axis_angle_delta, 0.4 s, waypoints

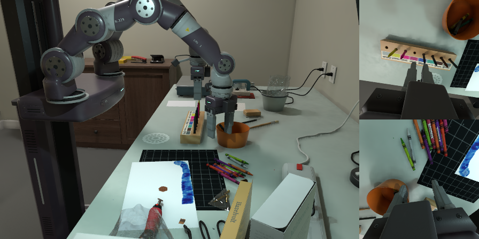R 549 -142 81, -1 0 -100, -77 -64 1, 60. L 461 61 144, 0 0 -100, 1 -100 0, 16. Base. Camera 539 -1031 442, -13 93 -34, 99 13 -1

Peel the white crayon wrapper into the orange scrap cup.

right position: 0.1 0.0 -1.0; rotation: -0.23 -0.67 -0.71 0.4; gripper: 3.8
left position: 0.0 0.0 0.0
base: 0.0 0.0 0.0
